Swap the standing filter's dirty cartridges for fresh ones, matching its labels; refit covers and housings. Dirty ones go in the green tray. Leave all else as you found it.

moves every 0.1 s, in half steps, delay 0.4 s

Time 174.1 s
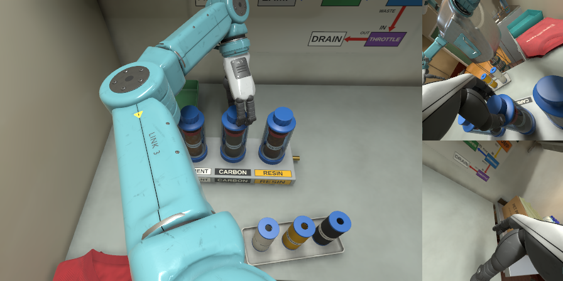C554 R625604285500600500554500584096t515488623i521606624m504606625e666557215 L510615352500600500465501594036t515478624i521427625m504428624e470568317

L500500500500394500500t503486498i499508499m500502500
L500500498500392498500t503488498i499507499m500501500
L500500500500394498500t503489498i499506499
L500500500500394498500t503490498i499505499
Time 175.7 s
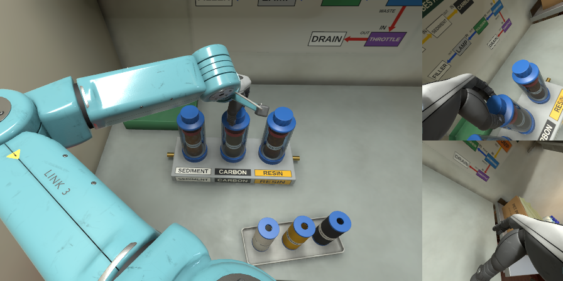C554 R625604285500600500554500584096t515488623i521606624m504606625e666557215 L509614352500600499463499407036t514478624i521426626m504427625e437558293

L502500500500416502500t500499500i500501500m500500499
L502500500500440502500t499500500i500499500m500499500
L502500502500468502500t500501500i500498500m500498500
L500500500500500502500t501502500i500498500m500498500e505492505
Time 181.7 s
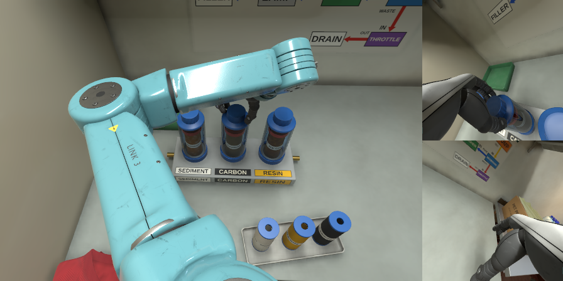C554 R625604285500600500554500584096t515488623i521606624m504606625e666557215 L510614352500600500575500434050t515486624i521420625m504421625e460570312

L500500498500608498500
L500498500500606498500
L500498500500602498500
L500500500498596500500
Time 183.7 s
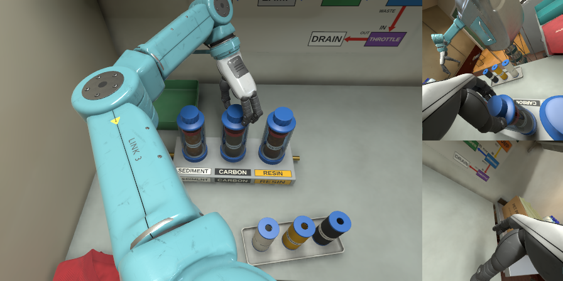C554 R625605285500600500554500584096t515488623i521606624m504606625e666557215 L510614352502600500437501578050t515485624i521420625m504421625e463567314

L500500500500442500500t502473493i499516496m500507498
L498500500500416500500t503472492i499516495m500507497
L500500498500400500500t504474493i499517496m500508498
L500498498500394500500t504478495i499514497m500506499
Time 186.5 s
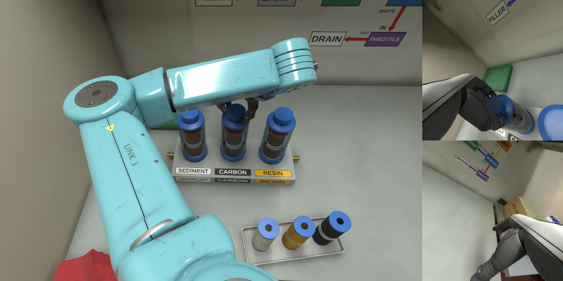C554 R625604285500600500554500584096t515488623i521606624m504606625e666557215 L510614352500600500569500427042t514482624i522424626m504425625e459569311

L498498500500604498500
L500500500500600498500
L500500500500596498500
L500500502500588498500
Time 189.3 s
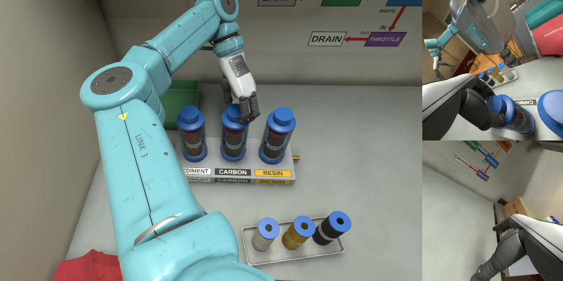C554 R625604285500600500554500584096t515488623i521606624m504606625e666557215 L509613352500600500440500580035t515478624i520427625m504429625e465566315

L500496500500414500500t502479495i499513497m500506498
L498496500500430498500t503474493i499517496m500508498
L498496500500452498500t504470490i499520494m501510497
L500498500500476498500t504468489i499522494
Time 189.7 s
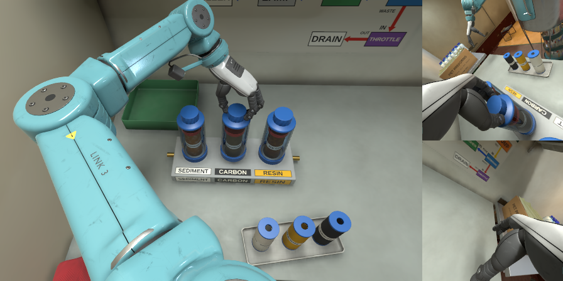C554 R625604285500600500554500584096t515488623i521606624m504606625e666557215 L510613352500600500403500525036t514478624i522427625m504427625e449564305

Lt504470490i498520494
Lt503476493i498516496m500508498
hold
hold
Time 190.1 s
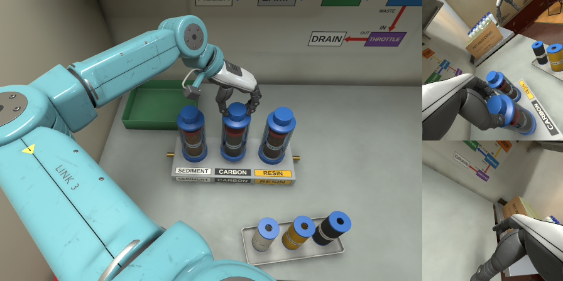C554 R625604285500600500554500584096t515488623i521606624m504606625e666557215 L510612352500600500402500482036t514478624i522427626m504428625e440559297

L500488500500500502500
L500474500
L500450500
L500430500t504474493i499517496
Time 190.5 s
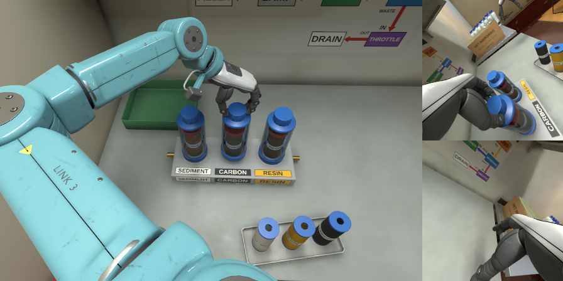C554 R625604285500600500554500584096t515488623i521606624m504606625e666557215 L510612352501600500402501479036t514478624i522427625m504428625e440559296

L500410500t504471491i499519495m501509497
L500400500t504468489i499521494m501510497
L500398500t504467488i499522493m501511496
L500402498500502500500t504467489
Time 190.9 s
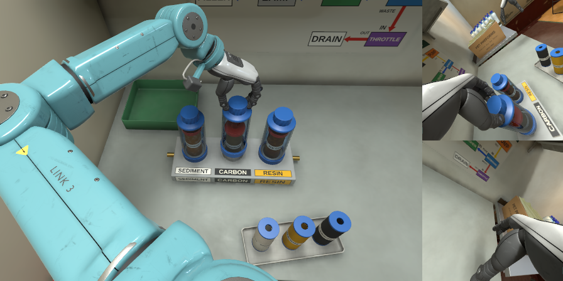C554 R625604285500600500554500584096t515488623i521606624m504606625e666557215 L510605352500600500402500479036t514478624i522427625m504428625e440558296

L495418489500508500500
L491442475500516500500
L482474451500522500500
L474500430500526500500t505468489i498521494m500510497
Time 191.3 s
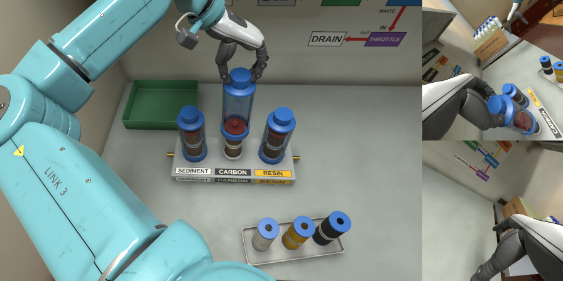C554 R625604285500600500554500584096t515488623i521606624m504606625e666557215 L510584352500600500402500479035t515478624i522427625m504428625e441557298

L468526419500530500500
L468544415498532500500e451488437
L470558420498532500500t504469490i498520495
L473566426498532500500
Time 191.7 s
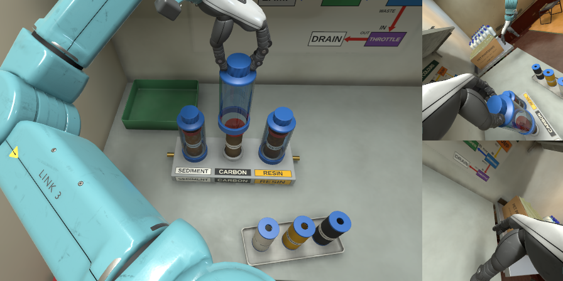C554 R625605285500600500554500584096t515488623i521606624m504606625e666557215 L507574345500600501400500492035t515478624i523427625m504428625e442555298

L476578435498534500500
L479586445500534500500
L483592460500532500500t503470490m501509497
L489596472500532500500
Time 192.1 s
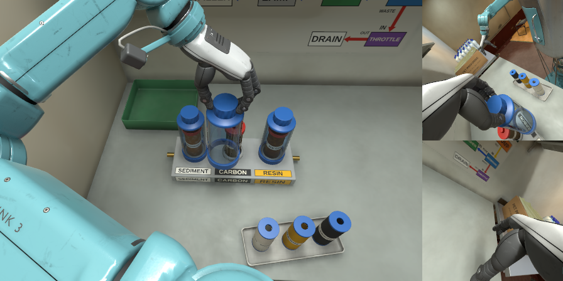C554 R625605285500600500554500584096t515488623i521606624m504606625e666557215 L501582329500600501401500512035t516478624i522427625m504428625e432553285

L494598483500532500500
L497594492500530500500
L499578496500520500500
L498558500
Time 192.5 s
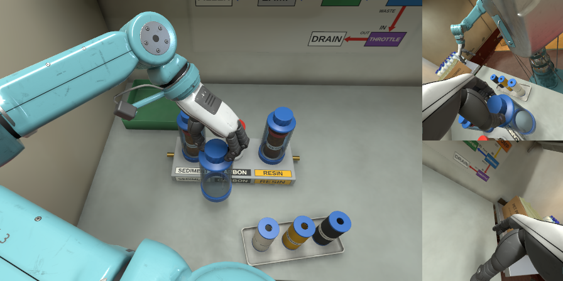C554 R625604285500600500554500584096t515488623i521606624m504606625e666557215 L496603317500600500408500538035t516478624i522427626m504428625e428551277

L500536500
L500520500500500502500
L500508500
L500502500t502477494i499515496m501507498
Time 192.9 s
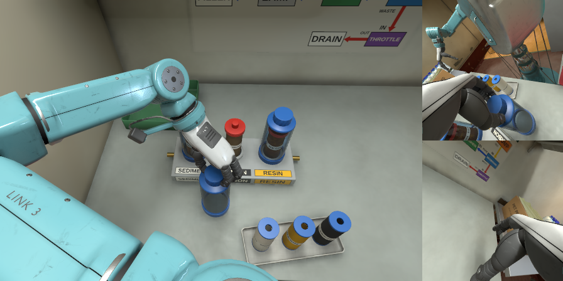C554 R625604285500600500554500584096t515488623i521606624m504606625e666557215 L496622315501600500416501554035t516478624i522427626m504428625e430553282

Lt500492498i499505499m500502499
L500502500500498500500t500501500i500499500m500499500
Lt500501500i500499500m500499500
Lt500501500i500498500m500498500
Lt500501500i500498500m500497500
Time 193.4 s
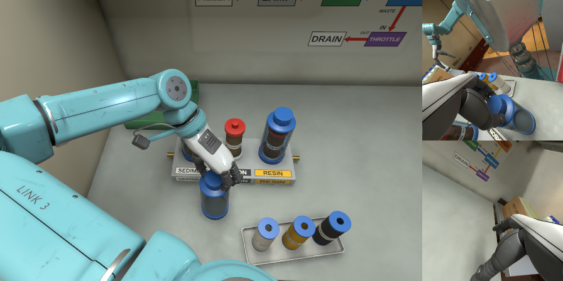C554 R625604285500600500554500584096t515488623i521606624m504606625e666557215 L496626315500600500416500554036t516478624i522427625m504428625e431554284

Lt500506500i500494500m500494500
Lt500509500i500493500m500492501
Lt500506500i500496500m500495501
Lt500502500m501498500
L500494500t500501500i499499500m501499500
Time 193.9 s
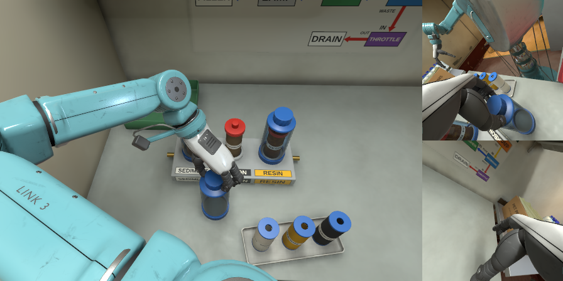C554 R625604285500600500554500584096t515488623i521606624m504606625e666557215 L496626315500600500416500554042t515481624i522424626m504425625e431554284

L500482500
L500462502m500499500
L502438502
L506422515
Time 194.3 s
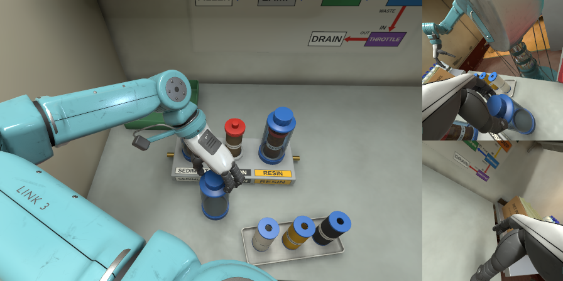C554 R625604285500600500554500584096t515488623i521606624m504606625e666557215 L496626315500600500416500554054t515488624i522419626m504419625e431554284

L514420536
L525434562t500506500i500495500m500494500
L534458585t500507500i500493500m500493500
L536484595
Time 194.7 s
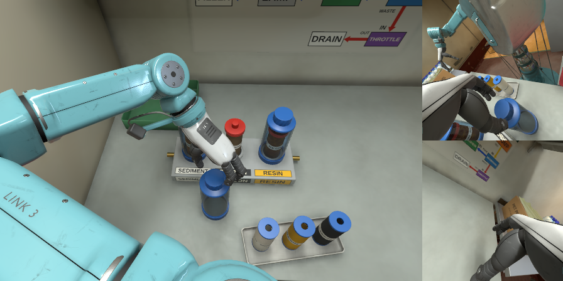C554 R625604285500600500554500584096t515488623i521606624m504606625e666557215 L496618315500600500416500554056t515489625i521418626m504418625e430553282

L538504599
L535520593502502500500e568522569
L532530581e564516556
L525532562
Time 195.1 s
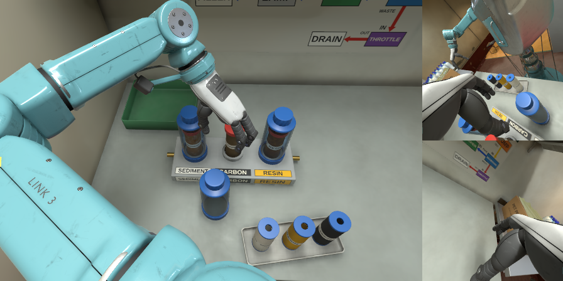C554 R625604285500600500554500584096t515488623i521606624m504606625e666557215 L501604330500600500416500554067t515494625i521412626m504412625e436556291

L513528538
L506518519
L501508506
hold
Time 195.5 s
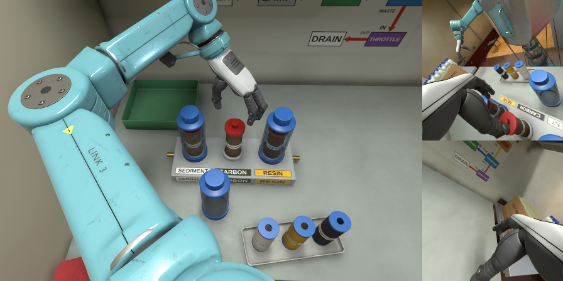C554 R625605285500600500554500584096t515488623i521606624m504606625e666557215 L509608348500600499416501554069t515495625i521411626m504411625e450561306

hold
hold
hold
L500510500
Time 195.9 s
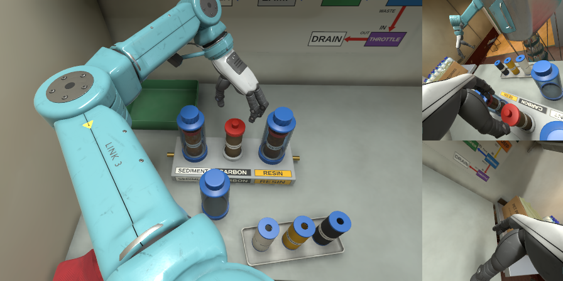C554 R625604285500600500554500584096t515488623i521606624m504606625e666557215 L510611352500600500416500554069t515495625i521411626m504411625e454563309

L500520500
L498534502
L498544502t500498500i500502500m500503500
L500548500t500495500i500504500m500505500
L500548498i500504500
L500538500i500502500m500501500
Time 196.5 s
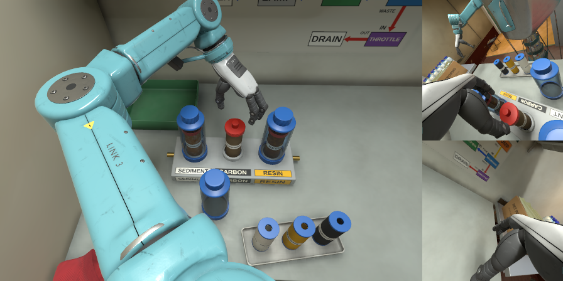C554 R625604285500600500554500584096t515488623i521606624m504606625e666557215 L510614352500600500416500554069t515495625i521411626m504411625e454563309

L500526500t500490500i500506500m500503500
L500514500t500497500i500504500m500505500
L500506500t500493500i500509500m500510500
Lt500497500m500511500
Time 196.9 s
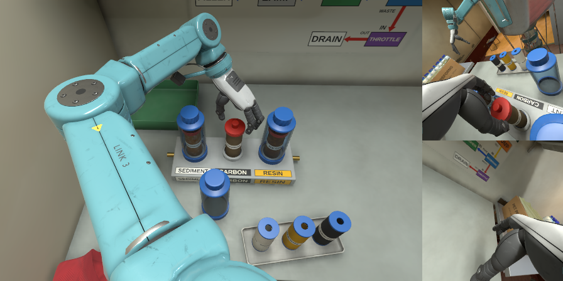C554 R625604285500600500554500584096t515488623i521606624m504606625e666557215 L510624352500600500416500554061t515491625i521415626m504415625e455566309

Lm500505500
Lt500495499m500500499
Lt501484498i500508499m500502499
Lt501474495i500515497m500506498
